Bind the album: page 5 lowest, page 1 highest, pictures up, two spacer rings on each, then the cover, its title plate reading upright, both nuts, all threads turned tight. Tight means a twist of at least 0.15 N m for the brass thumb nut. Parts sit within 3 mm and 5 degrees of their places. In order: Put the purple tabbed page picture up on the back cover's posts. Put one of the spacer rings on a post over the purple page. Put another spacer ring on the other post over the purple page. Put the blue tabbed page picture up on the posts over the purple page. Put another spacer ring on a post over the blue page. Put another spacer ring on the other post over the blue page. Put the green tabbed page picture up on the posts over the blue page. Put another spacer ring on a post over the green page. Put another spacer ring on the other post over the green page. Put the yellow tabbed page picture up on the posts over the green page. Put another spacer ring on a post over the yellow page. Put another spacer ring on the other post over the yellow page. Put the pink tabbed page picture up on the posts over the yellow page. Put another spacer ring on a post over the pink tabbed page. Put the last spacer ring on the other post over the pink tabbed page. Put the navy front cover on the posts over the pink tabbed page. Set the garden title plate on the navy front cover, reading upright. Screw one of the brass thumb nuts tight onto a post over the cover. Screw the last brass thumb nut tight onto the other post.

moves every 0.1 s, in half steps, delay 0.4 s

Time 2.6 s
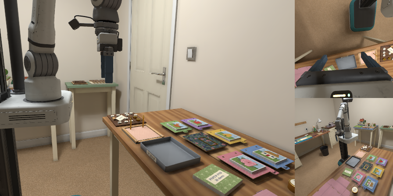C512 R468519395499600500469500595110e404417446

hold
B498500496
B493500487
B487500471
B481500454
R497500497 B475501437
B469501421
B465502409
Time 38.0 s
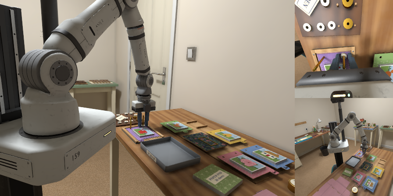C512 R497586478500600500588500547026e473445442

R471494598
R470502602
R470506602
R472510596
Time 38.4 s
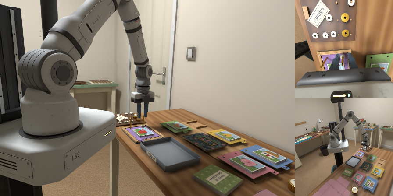C512 R495577486500600500588500547026e468441441

R475514584
R480520563
R489524536
R496520516
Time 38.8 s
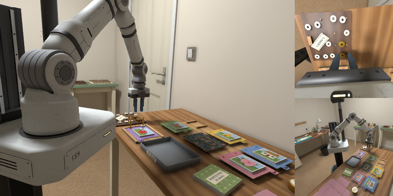C512 R489576508500600500588500547026e464449451

R499510504
hold
R500500500
hold
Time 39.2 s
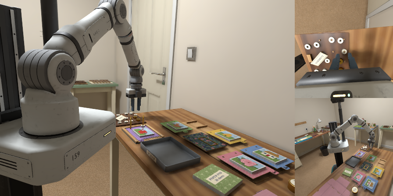C512 R485580522500600500588500547026e462458459

hold
R502510499
R502520499
R502522499
R500520498
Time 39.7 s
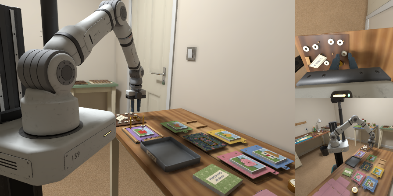C512 R485582522500600500588500547026e462459460

R500520500
R500518500
R500510500
hold
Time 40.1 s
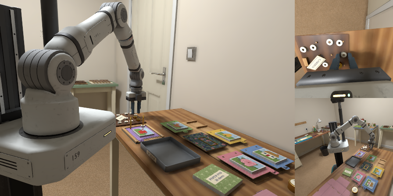C512 R485585522500600500588500547026e462461461

hold
R500502500500500500485
hold
hold
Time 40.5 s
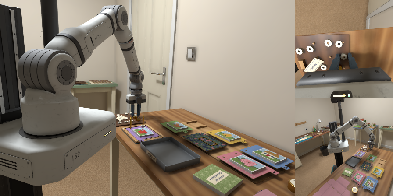C512 R485588522500600500588500547026e463463462

hold
hold
hold
R502492500
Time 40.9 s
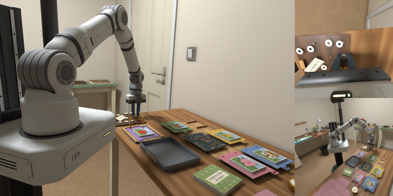C512 R485588522500600500588500547020e463463462

R502474500
R500456492
R499444481
R498444458
R499452430
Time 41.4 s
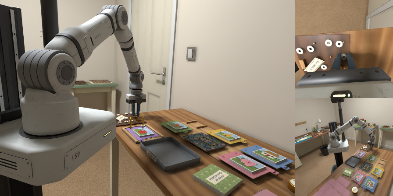C512 R485587522500600500588500547019e463463462

R501462407
R499470399
R500478395
R500480395
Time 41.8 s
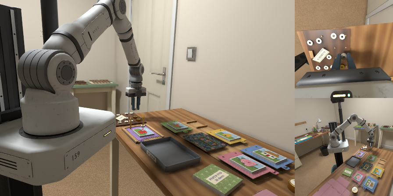C512 R485576516500600501588499547019e461454456

R500482395
R497486396
R499490405
R499494421
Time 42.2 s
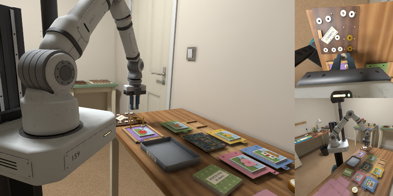C512 R484570494500600501588499547019e461440443

R499502446
R499510471
R501512488
hold
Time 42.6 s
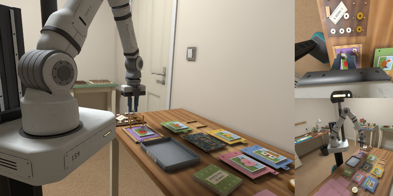C512 R484567472500600501588499547019e460431431

hold
hold
hold
hold
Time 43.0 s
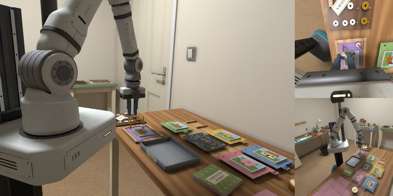C512 R484569466500600500588500547019e461429428

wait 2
R500502502
R497504505
R494506507
R494506507
R496506507
R496506507
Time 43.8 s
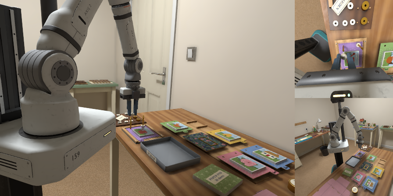C512 R483570467500600500588500547019e461430429

R496508507
R497508505
R498510501
R500510500
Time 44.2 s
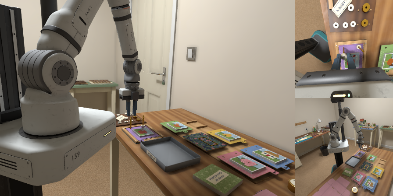C512 R483571468500600500588500547019e461430430

R500510500
R500510500
R500510500
R500512500
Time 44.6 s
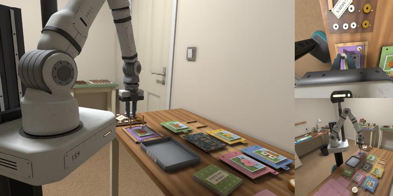C512 R482573469500600500588500547019e461432432

R500512500
R500510500
R500510500
R500510500
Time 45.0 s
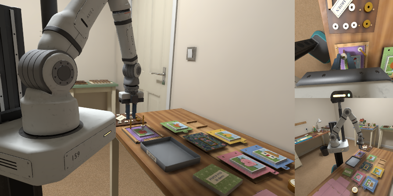C512 R482575469500600500588500547019e462433433

R500510500
R500510500
R500510500
R500512500
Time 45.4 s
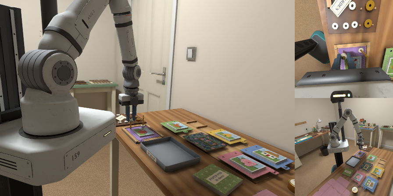C512 R482578469500600500588500547019e463435435

R500512500
R500510500
R500510500
R500510500
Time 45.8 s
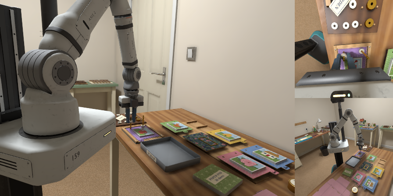C512 R482580469500600500588500547019e464436437

R500510500
R500510498
R500512498
R500512500
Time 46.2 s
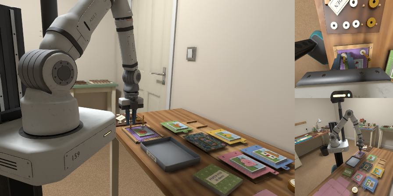C512 R482583469500600500588500547019e465438439

R500510500
R500510500
R500510500
R500510500
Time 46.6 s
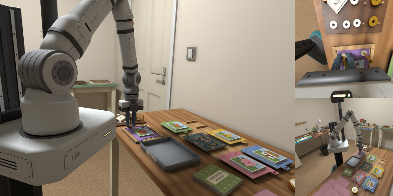C512 R482585469500600500588500547019e466439440

R498508500
R500504500
hold
hold
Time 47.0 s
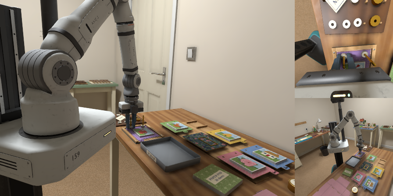C512 R482587469500600500588500547019e467441442

R500500500500500500510
R500500500500500500507
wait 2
R500496500
R500488500
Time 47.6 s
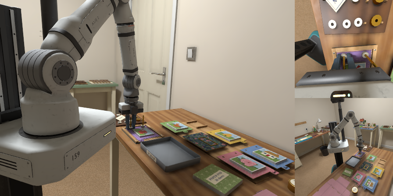C512 R482588469500600500588500547019e467442442

R500486500
hold
R500498500
hold
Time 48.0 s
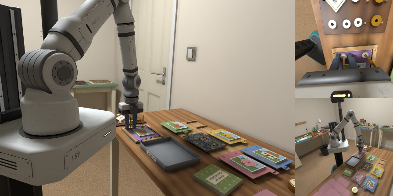C512 R482588469500600500588500547026e467442442

hold
R500480500500500500540
R500458500500500500540
R500434500500500500540
R500422498500500500540
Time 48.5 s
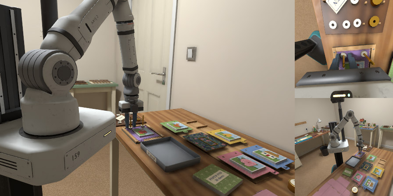C512 R482586469500600500588500547026e466440441

R502428499500500500540
R509446496500500500538
R532464487
R557476477
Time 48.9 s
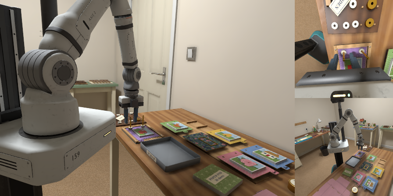C512 R482578469500600500588500547041e463435435

R582488467
R599498461
R605506458
R605508458
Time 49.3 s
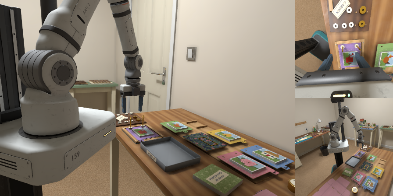C512 R485565468500600500588500547077e460428426

R605510458
R605510458
R606510456
R604510456
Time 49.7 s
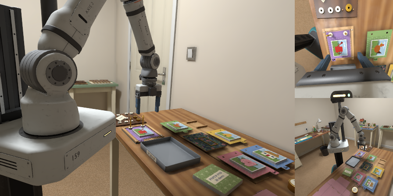C512 R505564460500600501588500547088e470429421

R603510458
R605510458
R605510458
R603508458
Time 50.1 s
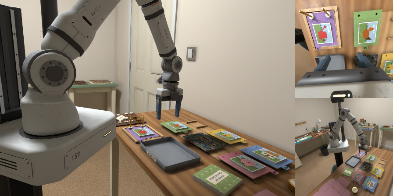C512 R527566451499600501588500547088e483434417

R603508458
R603508458
R605510458
R605510460
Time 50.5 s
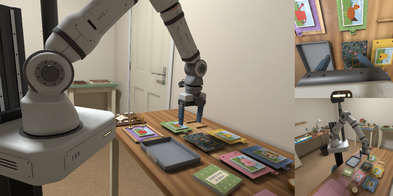C512 R550568441499600501588500547088e495441412

R603510460
R603510458
R603510458499500498500
R601512459
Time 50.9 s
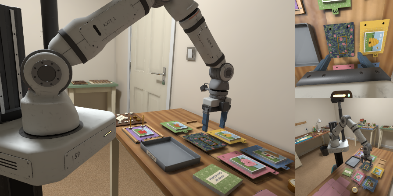C512 R572570432499600501588500547088e507451407

R587514466
R571516472
R544516482
R521516491
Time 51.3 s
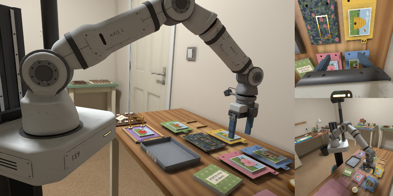C512 R597573421500600500588500547088e521470401

R507510498
hold
hold
hold
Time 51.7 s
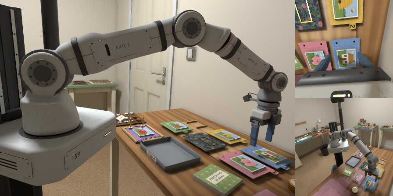C512 R610576416500600500588500547088e526481399

hold
R503510503
R505520503
R506528501
R504526501
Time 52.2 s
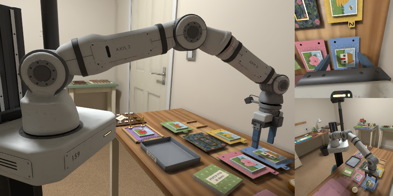C512 R611577416500600500588500547088e527483399

R502522500
R500518500
R500510500
hold
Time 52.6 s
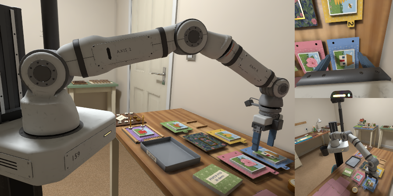C512 R612581416500600500588500547088e528486399

hold
R500500500500500500477
hold
hold
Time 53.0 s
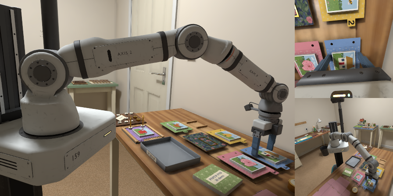C512 R612585416500600500588500547088e529489400

hold
hold
hold
R498496501
R498482501
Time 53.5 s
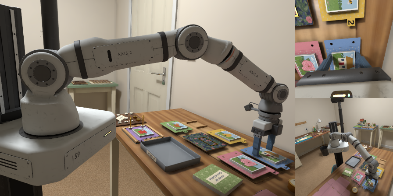C512 R612585416500600500588500547074e529489400

R495466503
R477456509
R452456517
R425462527
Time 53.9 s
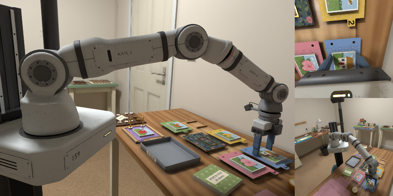C512 R612585416500600500588500547073e529489400

R407472532
R398482536
R398486536
R396490538
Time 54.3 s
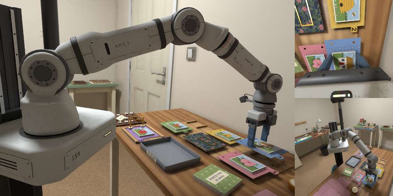C512 R603575420501600500588499547073e523473401

R396490538
R396490538
R396490536
R396492536
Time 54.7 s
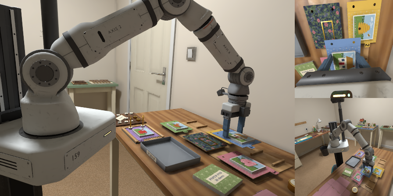C512 R581572428501600500588499547073e511456406

R396492538
R396490538
R398490538
R398490538
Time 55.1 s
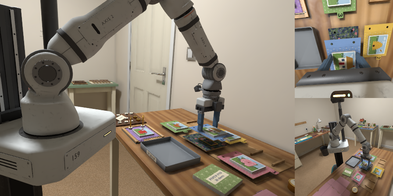C512 R561570435501600500588499547073e503447409

R396492538
R396490538
R396490538
R398492538
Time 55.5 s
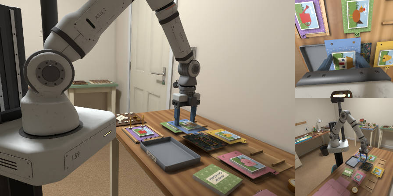C512 R539569444501600500588499547073e491438414

R400494537
R412498531
R428502525
R454508517501500502500
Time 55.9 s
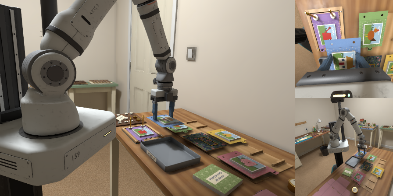C512 R516567452501600500588499547073e478432418

R477512509
R493508502
R498502501
hold
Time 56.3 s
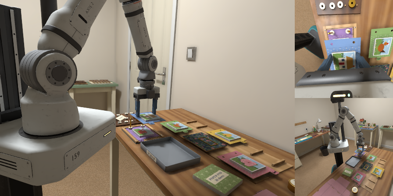C512 R499567459501600500588499548073e468429422

hold
hold
hold
hold
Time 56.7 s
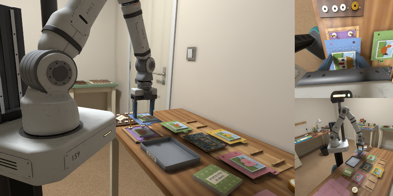C512 R497568459500600500588500547073e468429423

R500500502
R497502505
R496504509
R496504509
R496504509
R494504509
R494504509500498500500
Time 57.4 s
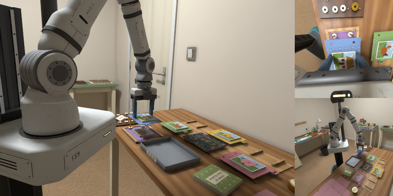C512 R496569460500600500588500547073e468429424

R494504509
R494506507
R497508505
R499508504
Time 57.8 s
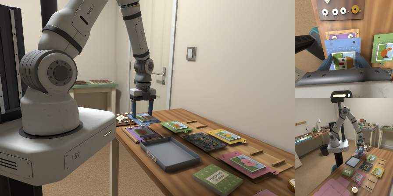C512 R495570462500600500588500547073e468430425

R500510502
R500510500
R500510500
R500512500
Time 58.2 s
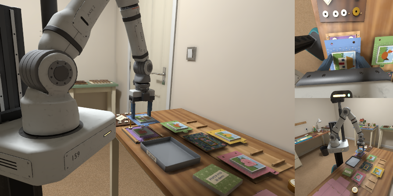C512 R494571464500600500588500548073e468431427

R500512500
R500512500
R500498500
R500492500
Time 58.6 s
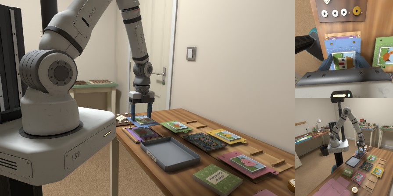C512 R494573464500600500588500548073e469433429

hold
hold
hold
hold
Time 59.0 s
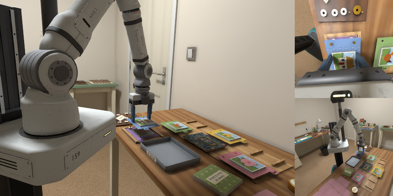C512 R495574464500600500588500548073e469434430

hold
R500498498
hold
R498504500
R498510500
R500500500
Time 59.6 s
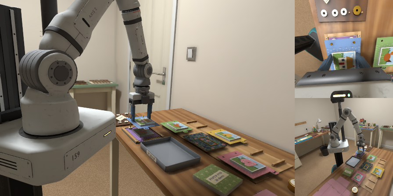C512 R494574464500600500588500548073e469433429

hold
hold
hold
hold
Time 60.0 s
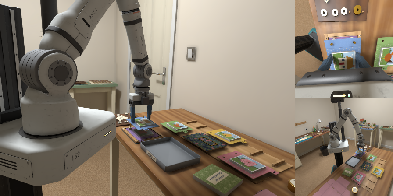C512 R494575464500600500588500548073e469434430

hold
hold
R500498500498498500500
R500496500
